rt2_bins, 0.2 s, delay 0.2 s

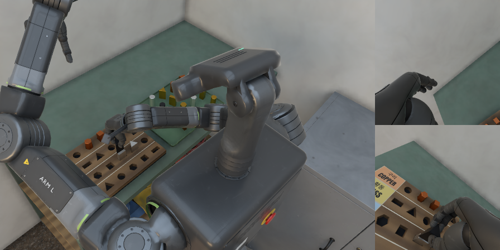R 432 -11 122, 0 0 -100, 100 3 0, 11, tips 16 34 124, 24 61 125, 6 60 125, -11 43 56, -22 42 51. L 565 51 454, 0 0 -100, -100 0 0, 96, tips 15 12 123, 21 -106 124, 4 -106 125, -13 -107 122, -28 -104 102. Base. Camera -172 323 992, 44 -49 -75, -69 -72 7

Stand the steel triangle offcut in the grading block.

0 110 153 125 128 128 130 255 128 126 128 128 130 129 128 129 129 128 128 128 128 128 128 128 128 128 128 128 128 0 128 128 128 128 128 128 128 128 128 128 128 128 128 128 128 128 128 128
